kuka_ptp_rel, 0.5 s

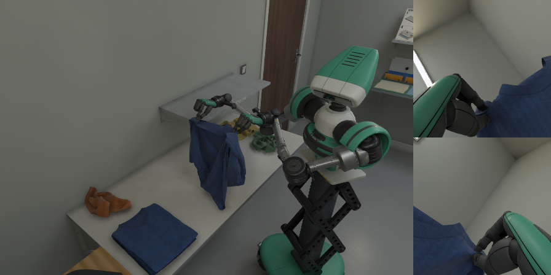R joints 24 35 14 103 76 -49 -31, 585 -323 461, 73 35 -59, 53 25 81, 0, tips 14 31 124, 18 43 123, 6 45 63, -10 43 56, -22 42 51. L joints 68 -9 -78 101 -32 -115 68, 450 -125 463, 79 20 -58, -56 -14 -82, 0, tips 13 -34 124, 17 -50 125, 6 -45 63, -10 -43 56, -22 -42 51. Torso joints 377. Base. Camera 888 982 1170, -22 -82 -53, -96 27 -2

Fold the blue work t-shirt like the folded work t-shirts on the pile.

R: PTP_REL {A1 -1.29, A2 -0.28, A3 0.97, A4 0.60, A5 0.72, A6 0.28, A7 -1.19}
L: PTP_REL {A1 -0.80, A2 -0.38, A3 -0.11, A4 -0.06, A5 -0.96, A6 -0.02, A7 -0.27}
L: GRIP(0.1)
